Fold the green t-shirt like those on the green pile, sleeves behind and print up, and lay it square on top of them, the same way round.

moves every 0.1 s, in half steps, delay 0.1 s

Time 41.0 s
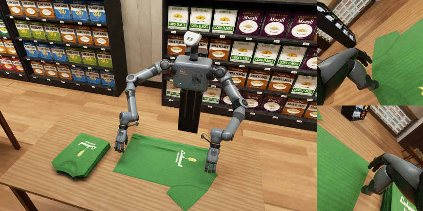C536 R436788513501600500471500404060t517508624i527585625m506585625r484585621e447715625 L578788469500600500530500595060t517492624i527415624m506415624r484415621e645731558

R492536476 L492536476
R493534481 L494534479
R493532482 L495534483
R495528485 L495530485
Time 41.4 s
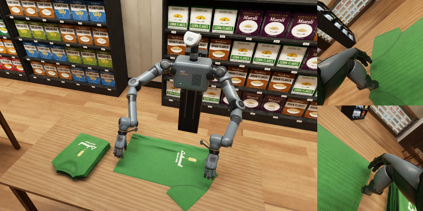C536 R434795508501600500471500404060t517508624i527585625m506585625r484585621e451720617 L576796464500600500530500595060t517492624i527415624m506415624r484415621e638731556

R496526487 L496526487
R497518491 L497518491
hold
hold
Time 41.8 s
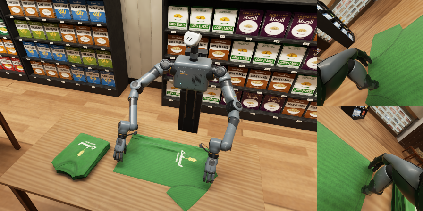C536 R433800505500600500471500404060t517508624i527585625m506585625r484585621e455723613 L575800461500600500530500595060t517492624i527415624m506415624r484415621e633732555

hold
hold
hold
L502500500
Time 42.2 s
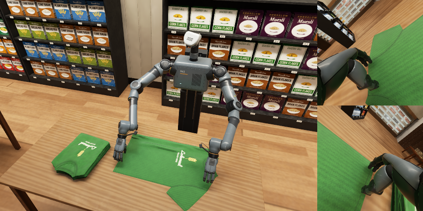C536 R433800505500600499471499404060t517508624i527585625m506585625r484585621e455723613 L575800461500600500530500595060t517492624i527415624m506415624r484415621e633732555

R502500500 L504498503
hold
hold
hold
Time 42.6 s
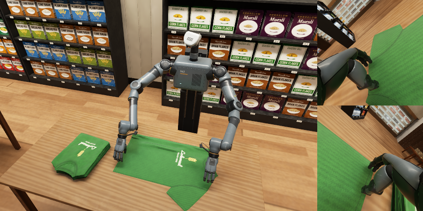C536 R434800505500600499471499404060t517508624i527585625m506585625r484585621e455723613 L576800462500600500530500596060t517492624i527415624m506415624r484415621e634732555

R500504500 L500506500
R500510500 L500510500
R500516500 L500514500e495496495
R500518502 L500518500e495494495
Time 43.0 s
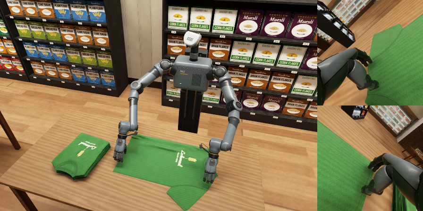C536 R434802505500600499471499404060t517508624i527585625m506585625r484585621e456724613 L576802462500600500530500595060t517492624i527415624m506415624r484415621e633732555

R500520502 L500520500
R500520500 L500520502
R500520500 L500520500
R500518500 L500520500
